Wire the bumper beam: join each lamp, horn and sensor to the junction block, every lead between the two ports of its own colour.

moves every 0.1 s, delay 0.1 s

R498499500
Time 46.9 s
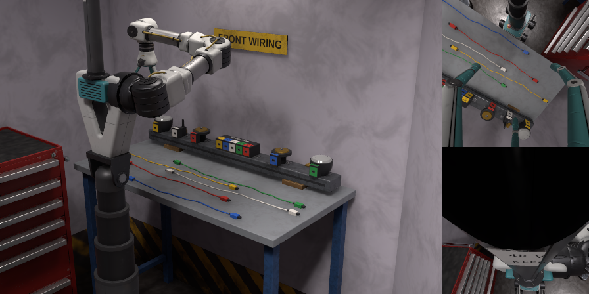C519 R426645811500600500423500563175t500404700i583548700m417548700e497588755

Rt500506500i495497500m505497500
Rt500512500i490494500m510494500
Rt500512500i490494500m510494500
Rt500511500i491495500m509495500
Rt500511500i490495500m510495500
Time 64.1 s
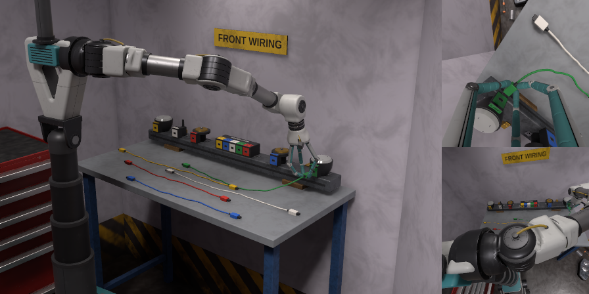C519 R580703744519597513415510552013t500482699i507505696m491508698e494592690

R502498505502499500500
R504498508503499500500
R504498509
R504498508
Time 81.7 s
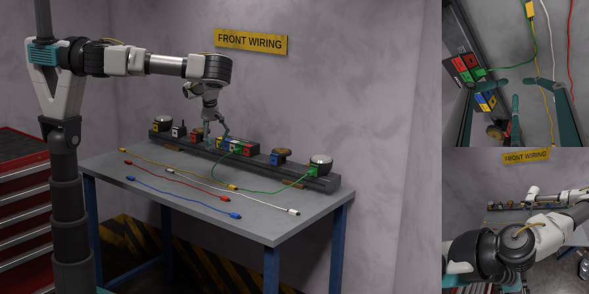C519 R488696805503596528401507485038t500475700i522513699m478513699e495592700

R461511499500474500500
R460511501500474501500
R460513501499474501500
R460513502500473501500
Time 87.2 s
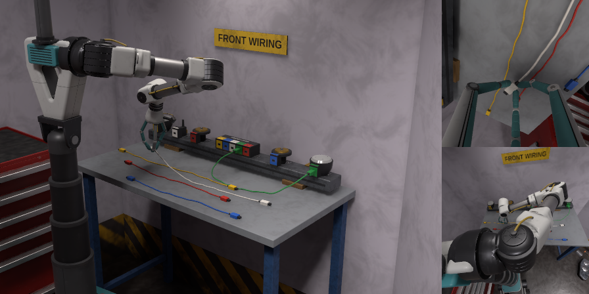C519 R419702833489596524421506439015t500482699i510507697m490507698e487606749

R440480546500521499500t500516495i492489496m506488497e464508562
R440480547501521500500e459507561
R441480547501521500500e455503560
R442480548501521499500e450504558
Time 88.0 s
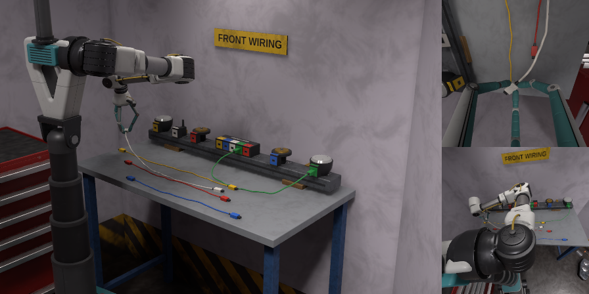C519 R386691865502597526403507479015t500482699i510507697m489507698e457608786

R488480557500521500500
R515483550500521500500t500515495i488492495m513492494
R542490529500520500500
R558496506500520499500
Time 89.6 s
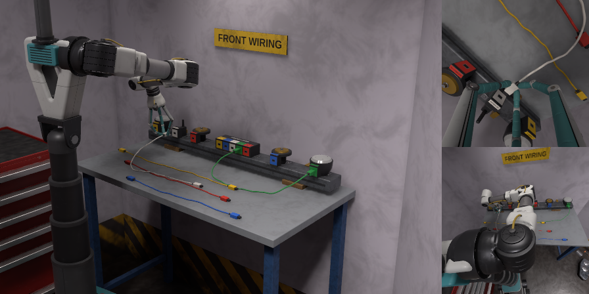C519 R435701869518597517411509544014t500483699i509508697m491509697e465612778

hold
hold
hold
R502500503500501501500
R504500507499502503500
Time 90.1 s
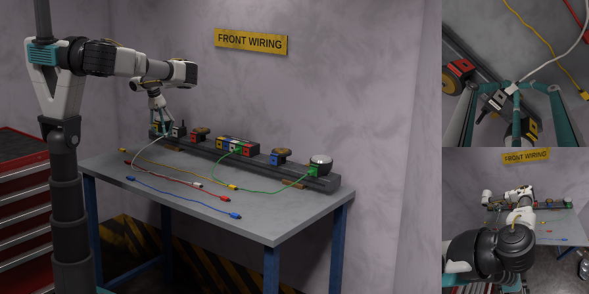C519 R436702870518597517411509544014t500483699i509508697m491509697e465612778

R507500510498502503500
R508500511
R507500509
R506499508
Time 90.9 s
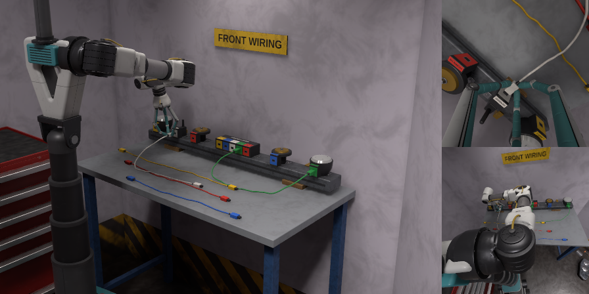C519 R440702874516598514411508545015t500484698i510509698m492509697e462612781

Rt500517494i483487492m514486493
Rt500519494i481485491m516485492
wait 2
R504498505t500524491i475483487m521482489
R507497508t500525490i474482486m521481488
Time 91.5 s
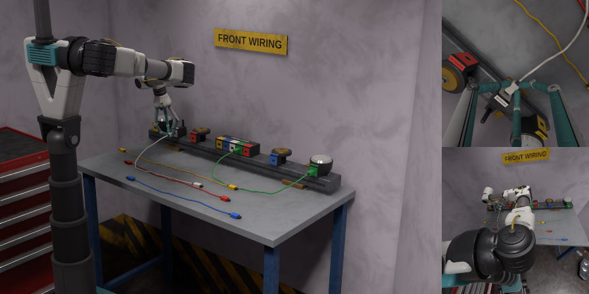C519 R440702875516598514411508545014t500484699i510508698m493509697e462612781

R509497511i473482486
R510496512t500525491i473483487
R510496512i472482486m520480488
Rm522480487
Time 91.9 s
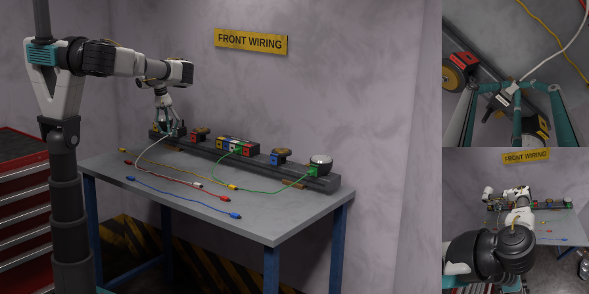C519 R441702876515598514411507545014t500484698i510508698m495509697e460612782

hold
hold
R502498503
R497499498t500519493i478486490m516485491
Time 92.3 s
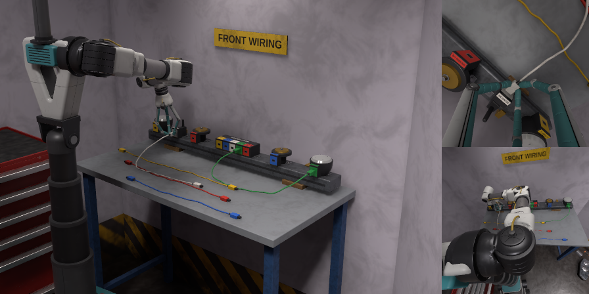C519 R441702876515598514411508545014t500484698i511508698m495510697e460612782

R496499496t500507498i493495497m506495497
Rt500499500i501500500m500501500
R496499496t500499500i502501501m499500500
R495498496t500498500i503501501m498500500
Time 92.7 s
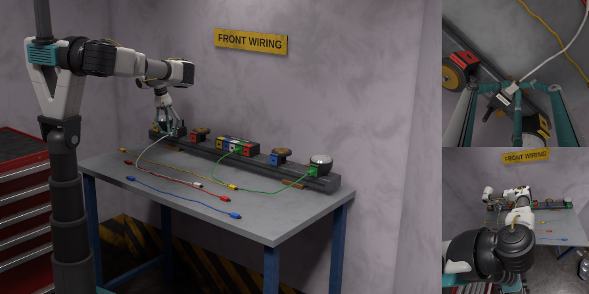C519 R441702876516598515411508546017t500482698i511510698m494511697e462612781

R494490495t500498500i504501501m498500500e504493499
R493481494500499500500i504500500
R489472492500495500500t500494500i507503500m490503501
R485469489500489500500t500494501i507503501m488502502
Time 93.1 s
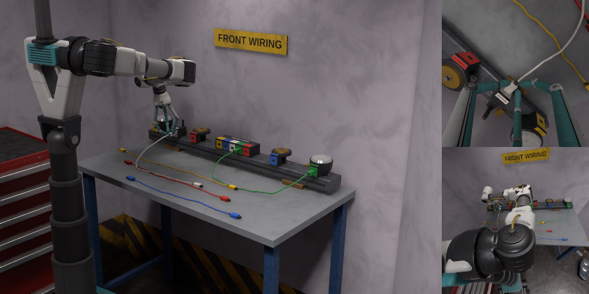C519 R439698874516598515411508544024t500479699i516511698m490512698e463610780

R478475486501483500500i506502501m489501502
R473483484501478500500m494500501
R469493484501475500500m497500500
R466500487501474500500i501500500m498500500
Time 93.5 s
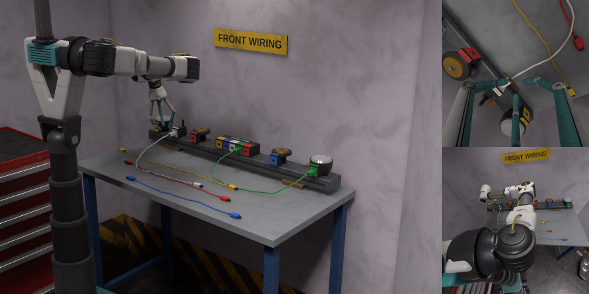C519 R431692870512597520403507522038t500474699i522513699m479513699e467607777

R465505491501473500500
R464507495501473501500
R464507499501473501500
R464507502501473501500e493500507
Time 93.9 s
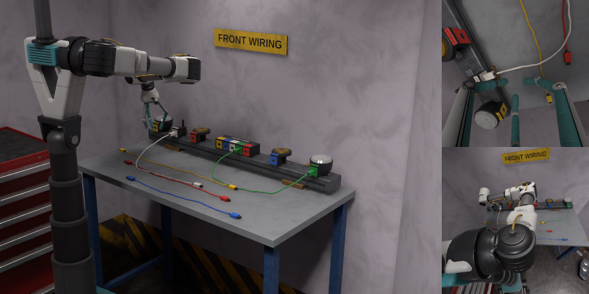C519 R419694868505597523400507493038t500474699i522513699m478513699e467608777

R464507505501474501500
R465507508501474501500
R465508509501474501500
R466508510501473501500
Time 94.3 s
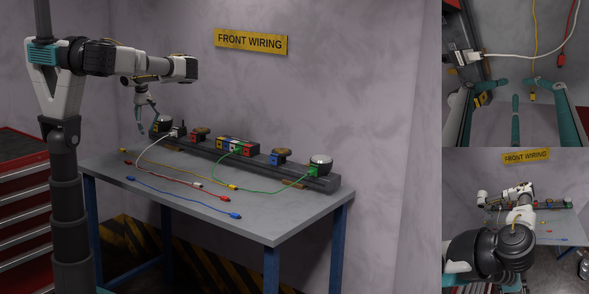C519 R408697871497597524406506465038t500474699i522513699m478513699e464608780

R466510510502473501500
R468512510501473501500
R469516509501473501500
R471519509501474501500
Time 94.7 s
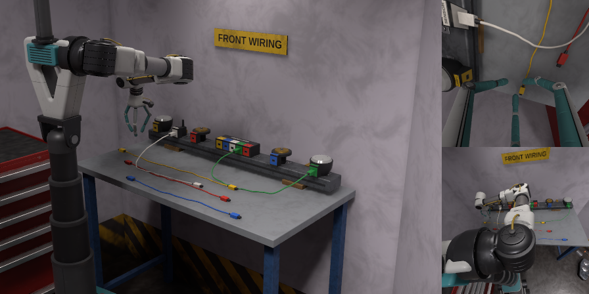C519 R398701874489597523420505440038t500474699i522513699m478513699e459610784

R475523508501474501500
R478526507501475501500
R482527505501476501500
R485525505501479501500
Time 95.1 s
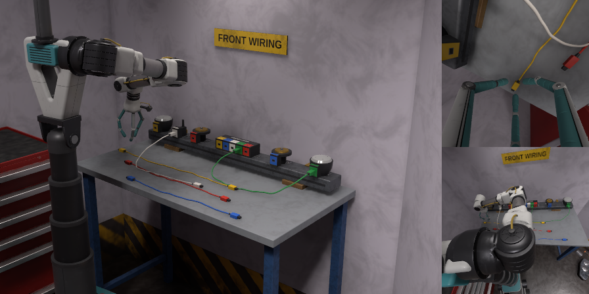C519 R392708876483596520437505423038t500474699i522513699m478513699e453613787

R485523504501484501500
R486521504501489500500
R489515503e488506505
R493508501500497500500
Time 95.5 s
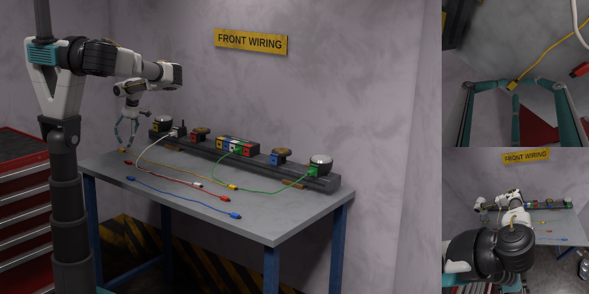C519 R387715878479596518449505414038t500474699i522513699m478513699e448617789

hold
hold
R499499500
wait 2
R494504502
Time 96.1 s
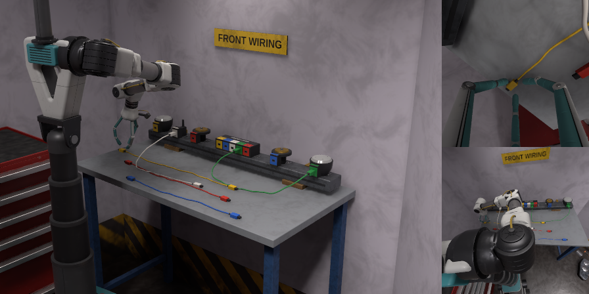C519 R387716878479596518450505414038t500474699i522513699m478513699e447617790

R490510503
R487516504
R487518504
R490517503
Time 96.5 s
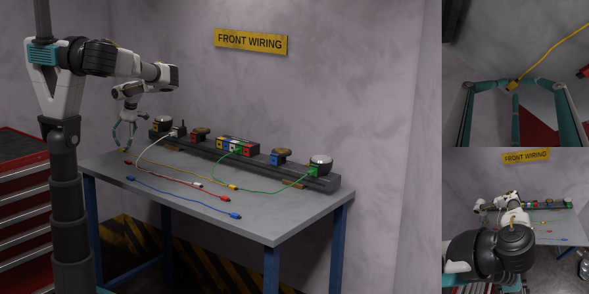C519 R385719879479596518450505414038t500474699i522513699m478513699e443619791

R494514502
hold
R498504500
hold
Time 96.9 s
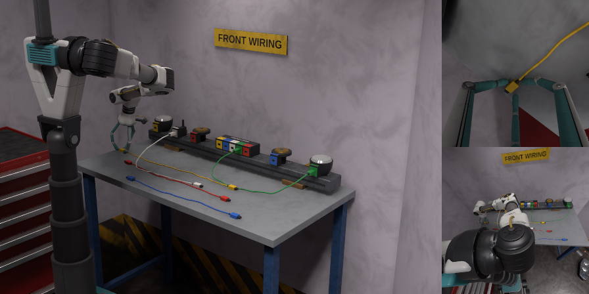C519 R383723879479596518450505414037t500474699i521512698m478513699e441621791

Rt500503500i500500501m502499500
Rt500508500i495497501m507496500
Rt500501500i501500501m501499500
Rt500505498i495497499m507496498
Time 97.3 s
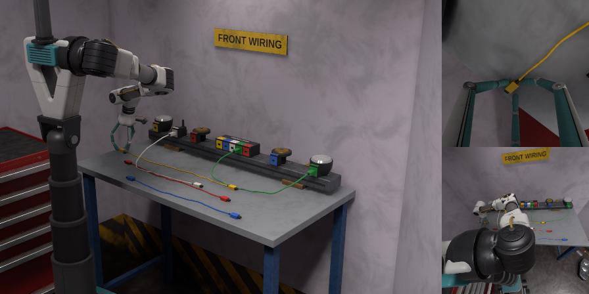C519 R383723879479596518450505414028t500480700i517510698m482510699e441621791

Rt500510497i489494497m512493496
Rt500514496i486491496m516491495
Rt500509498i492494498m509494497
Rt500507498i497496499m503494498
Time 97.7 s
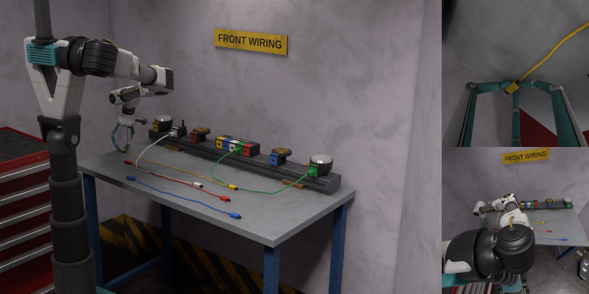C519 R383724879479596518450505414017t500483698i512508697m490509697e441622791

Rm502494499
Ri497495499
Rm502493499
hold
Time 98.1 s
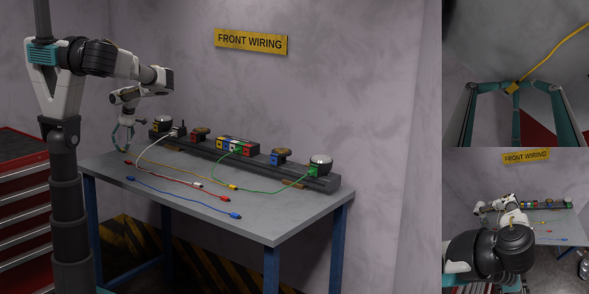C519 R383724879479596518450505414018t500483698i512508697m489509698e441622791

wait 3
R499500500
hold
Rt500508498i498494499m502492498
R499500500
hold
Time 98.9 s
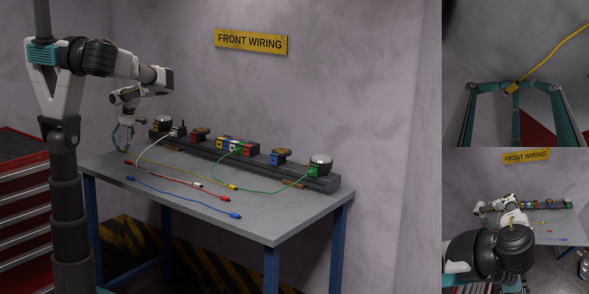C519 R383724879479596518450505414018t500482698i512508698m488508698e441622791

Rt500510497i497493498m503492497
Rt500511497i496492498m505490497
R499499500t500514496i492489496m509488495
R499493500t500518494i487486493m514484493
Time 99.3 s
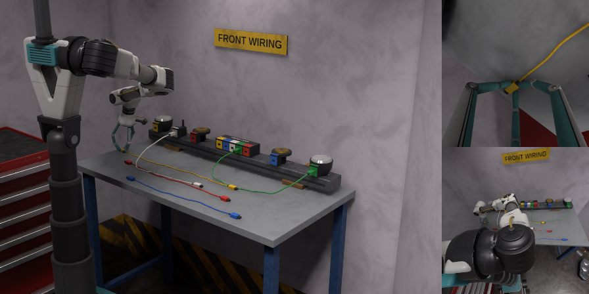C519 R383724879479596518450505414017t500483698i511507697m488507698e441622791

R499486500500502500500i487486493
R497475500500506500500t500516495i491489496m510487495
R495465499500510499500t500512497i496492498m505489497
R488456499500515499500t500513496e509479503
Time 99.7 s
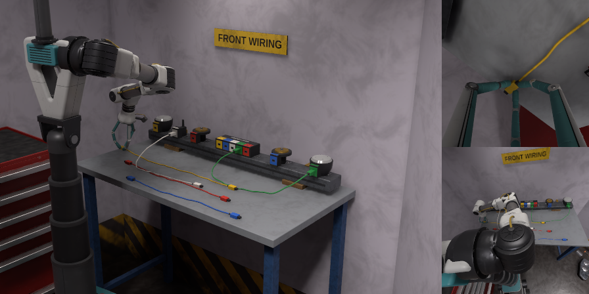C519 R383716880480596519444505417016t500482699i511506697m489507698e443619791

R481451501500519499500t500515495e503477507
R470452503500523500500e493478512
R459456504500524500500
R450461505499525500500
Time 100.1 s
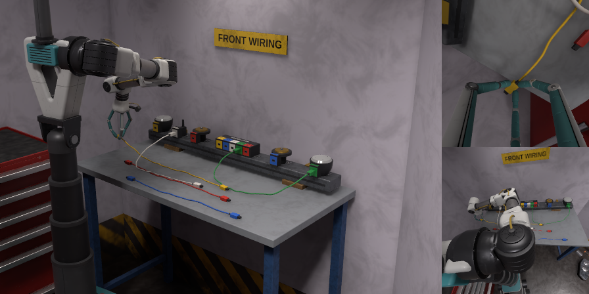C519 R374702881485596523426505432016t500482698i511507697m489507698e443612794

R445464508499526499500
R446465513499526499500
R451466520500526499500
R472469530500526499500
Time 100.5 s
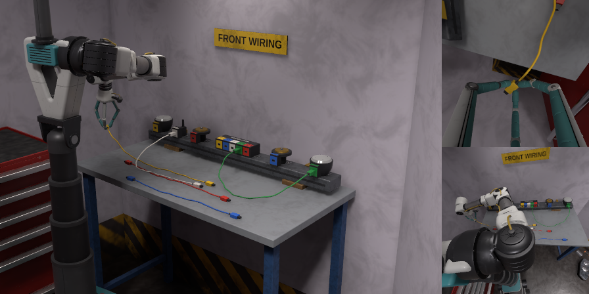C519 R361693885492597525412505452016t500482698i511506697m489507698e429609801

R496474537500526500500t500516495i496491498m505488497
R523482535500526500500
R542489526500526500500t500514496i488493495m513493495
R553496510500526500500e516495498
